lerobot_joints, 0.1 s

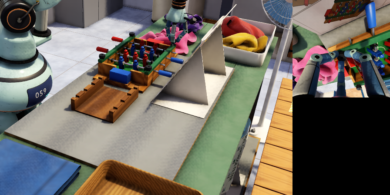R joints -49 49 58 -7 67 -165, 404 493 117, -1 0 -100, -80 -61 1, 19, tips 0 -16 146, 15 9 146, -17 9 146. Torso joints 230. Base. Camera 885 -962 726, -32 79 -52, 91 41 6
{"j1.pos": -49.4, "j2.pos": 49.1, "j3.pos": 58.3, "j4.pos": -7.3, "j5.pos": 66.8, "j6.pos": -165.4, "grip.pos": 13, "thumb_x.pos": 0.0, "thumb_y.pos": -15.8, "thumb_z.pos": 146.0, "index_x.pos": 14.8, "index_y.pos": 8.9, "index_z.pos": 146.3, "middle_x.pos": -16.6, "middle_y.pos": 9.4, "middle_z.pos": 145.9, "t1.pos": 229.5, "forward.pos": 0.0, "left.pos": 0.0, "turn_left.pos": 0.0}

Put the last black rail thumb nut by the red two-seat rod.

{"j1.pos": -49.3, "j2.pos": 49.4, "j3.pos": 58.5, "j4.pos": -7.3, "j5.pos": 66.3, "j6.pos": -165.4, "grip.pos": 2, "thumb_x.pos": 0.0, "thumb_y.pos": -2.2, "thumb_z.pos": 139.6, "index_x.pos": -4.1, "index_y.pos": -1.2, "index_z.pos": 135.3, "middle_x.pos": 0.9, "middle_y.pos": -0.4, "middle_z.pos": 136.5, "t1.pos": 229.5, "forward.pos": -0.1, "left.pos": 0.0, "turn_left.pos": 0.0}
